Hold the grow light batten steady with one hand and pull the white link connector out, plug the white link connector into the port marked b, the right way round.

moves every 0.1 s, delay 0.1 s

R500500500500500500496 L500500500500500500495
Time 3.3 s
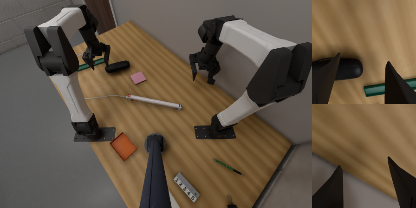C563 R556633353500600497400500497075 L421638375501600499400501497075

R494501501500496500500 L502500497500505498500
R485502503501489500487 L507500492500512495488
R470504504501478500500 L511500485501522491500
R456506503501469500492 L516500479502532487488
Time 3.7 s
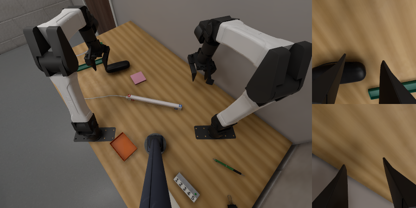C563 R552633353500600498401500487060 L422638372505600498400505508058

R445508497501463500500 L520500476505539484500
R438509488501459500500 L522502475507542482493
R435509481501458500500 L523503475509542481500
R434510476501458500500 L524505475510542480497
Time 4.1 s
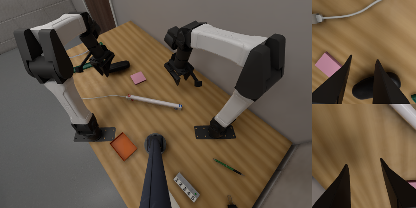C563 R531636350500600499421500439052 L430639363526596496422523558039

R440511473501461500500 L524505475512541480500
R445511470501464500497 L525506475515540480500
R456512471501470499500 L526505476517538480500
R467516475501477499500 L527504477519537479500
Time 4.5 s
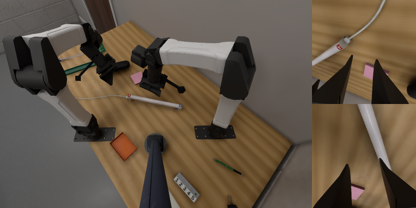C563 R507640339500600500463500407049 L440641352548587491474525593036

R481517483500485499500 L526506479519532480500
R491516493 L523509482517527482500
R498512498 L515513488511518488500
L508516494
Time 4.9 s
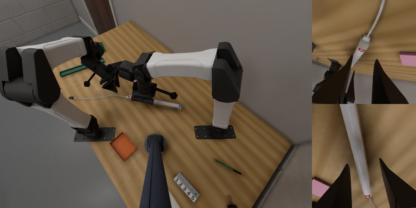C563 R500646333500600500479500402049 L449644344564575486518503598036

L503513498
L501507499
hold
hold
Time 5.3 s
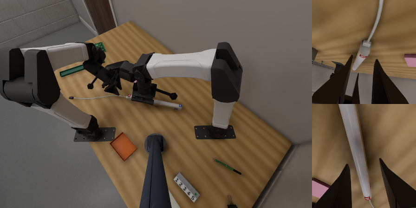C563 R500646333500600500479500402049 L450648343566574486522500598036

R502504500500500499497 L502503500500501500497
R508507500497501497497 L506510500502501500500
R513511500495502495500 L510518499503501500500
R515515502494503495500 L513524498504502500500
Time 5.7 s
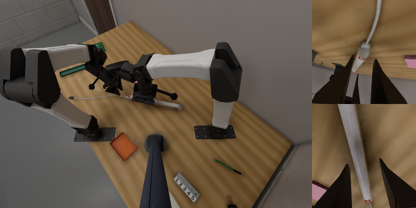C563 R502648333502600498478499402049 L452650343565574486522499597033

R515518503494503495500 L514525498504502501500
R511520502 L511521498
R506519501498501498500 L507515498501500500497
R503517499 L504508499500500500497
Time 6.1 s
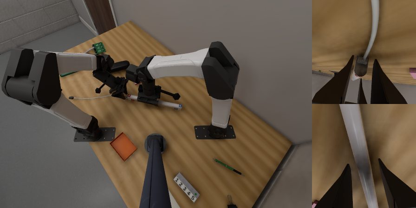C563 R507654334507599493475495403046 L457658343565575488524494597031

R501514499
R502509499
R501504500499500500497
hold
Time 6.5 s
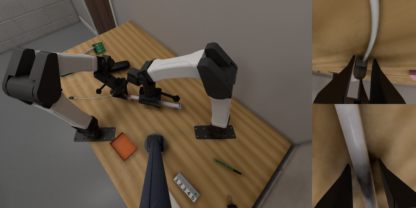C563 R507658334508599492475495403046 L457659343565575489524494597030

R500502500499500500460
R500503500499500500460
R500502500499500500478
hold
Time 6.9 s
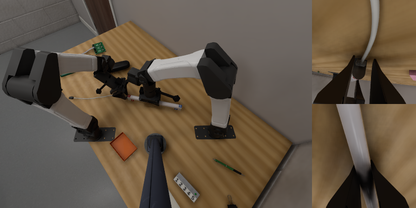C563 R507658334508599492474494404021 L457659343565575489524494597030

hold
R500503500
hold
hold
L501504499500501500470
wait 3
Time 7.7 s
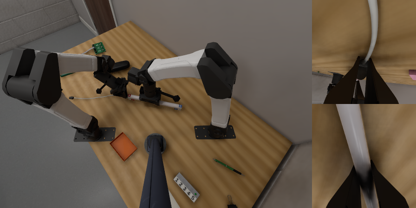C563 R508658334508599492473495404021 L457659343565575489524493597015

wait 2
R505516498498500497500 L490505503501499505500
R510528497496501493500 L480506509503498510500
R516538493494501490500 L472508513504497514500
R523546490492501487500 L464510517506496518500
R530549486491501484500 L456511521508495521500
R536552483489501481500 L449512523508494525500
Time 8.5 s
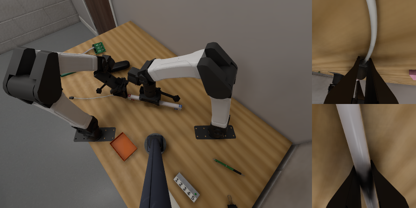C563 R508658335509599493473496404021 L456659344564576489524494597015

R535550484 L443513525509492528500
L440513526510492529500
L448513524509494527500
L465512515
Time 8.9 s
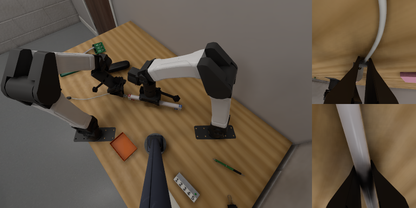C563 R509659334510599493473496404021 L448660347557582495520492598015

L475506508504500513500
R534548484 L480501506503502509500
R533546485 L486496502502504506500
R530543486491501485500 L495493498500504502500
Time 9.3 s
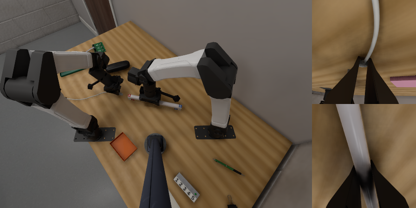C563 R509659334510599493473496404021 L443659349550587498520491597015

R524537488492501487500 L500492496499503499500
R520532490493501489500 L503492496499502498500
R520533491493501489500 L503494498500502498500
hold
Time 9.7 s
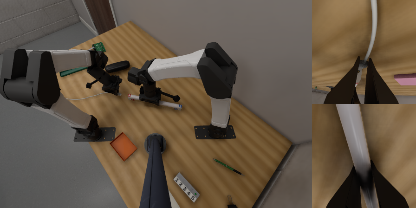C563 R508658334509599493473495404021 L444657347551586493525493597015

hold
hold
R513522494496501492500 L500498500500499500500
R506512498498500496500 L500498498499498500500
R502506501499496498500 L498499496
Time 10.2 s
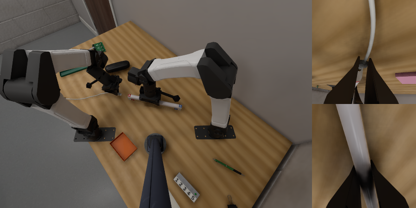C563 R508658335508599493473495404021 L444657347551586493525493597015

R500502505500491499500 L497500496499499500500
R499501506500487499500 L499501495498499500500
R498502506500487499500 L499500496
R497503505500488499500 L498500496498499500500
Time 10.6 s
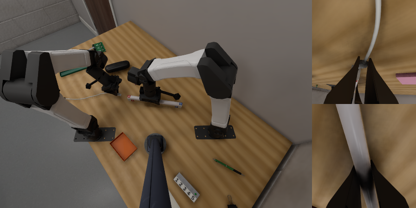C563 R508657335509599494483495402021 L443657346551586493523494597015

R499502504500489499524 L498501496
L498501496499499500500
L499499497499499500500
L501490501499498501500
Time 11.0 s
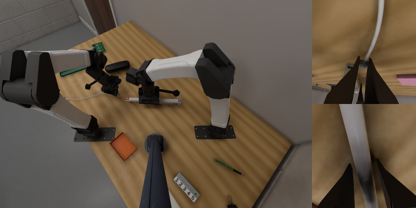C563 R507658337509599495496495400045 L443657345551586492523495597015

R501499499 L506484508500498502500
R501488500500498500500 L521491521501495506500
R502476500 L539503527501494508500
R511464491501494501500 L557507523501494507500
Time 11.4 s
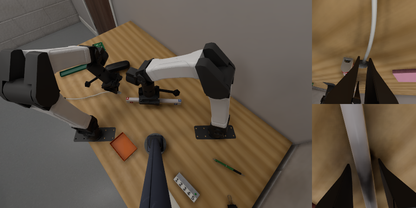C563 R507657337510599494496495400045 L446653348548587494519496598015

R523460479501488502497 L567502513501495503500
R536464467502482504500 L574498503501496500500
R546475460502478505500 L575497495501497499500
R554490458501477504500 L573497489500498498500
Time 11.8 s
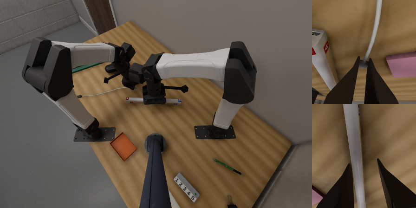C563 R515643331506600497511497401042 L471655355544590499512496599015

R558500462501478502500 L572497488500498497500
R553508469501480501500 L572497490500498496500
R543511477501484501497 L572497492499498496500
R532511484501489500500 L572497494499498496500
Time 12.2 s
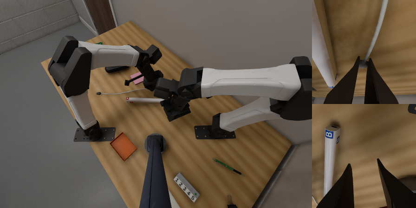C563 R535641316500600500541500409042 L500653352547588501508495600015

R522509489500493500500 L568498494499498497500
R513505493500496499500 L560502492498498497500
R508502496 L551507491498499498500
R504501497 L537513493499499499500
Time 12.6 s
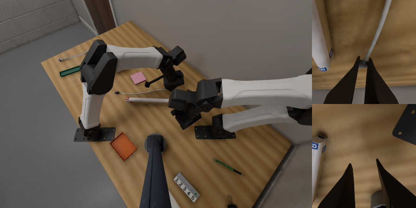C563 R544645312498600501552502415039 L527652350552585501505495600015

L525517495500500499500
R503501498500501498500 L514517497
R502501499 L510514499500500500519
R502501499 L507513499
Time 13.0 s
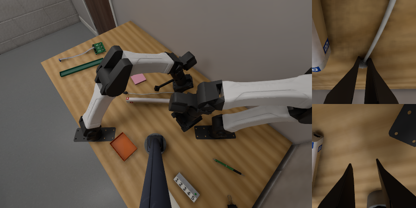C563 R544645312499600501553501415039 L538657348554584501504496600015

hold
hold
L501513501
hold
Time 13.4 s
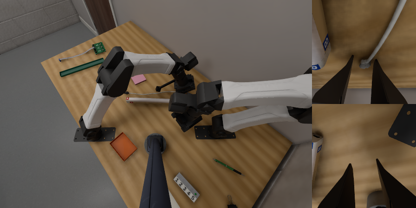C563 R544645312500600501553501415039 L539657348554584501504496600034

hold
hold
hold
hold
